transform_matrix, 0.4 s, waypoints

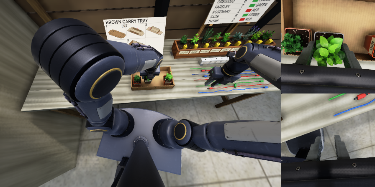R 359 -337 162, 0 0 -100, 0 -100 0, 26. L 377 25 111, 20 5 -98, 24 -97 0, 54. Base. Camera 29 9 641, 38 7 -92, 18 -98 0
right matrix: 1.000 -0.003 -0.004 0.359 -0.003 -1.000 0.000 -0.337 -0.004 0.000 -1.000 0.162; gripper: 0.026
left matrix: 0.950 0.241 0.200 0.377 0.235 -0.971 0.053 0.025 0.207 -0.003 -0.978 0.111; gripper: 0.054
base: 0.000 0.000 0.000

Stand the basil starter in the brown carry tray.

right matrix: 1.000 -0.003 -0.004 0.359 -0.003 -1.000 0.000 -0.337 -0.004 0.001 -1.000 0.162
left matrix: 0.950 0.241 0.201 0.377 0.235 -0.971 0.051 0.026 0.207 -0.001 -0.978 0.075; gripper: 0.044
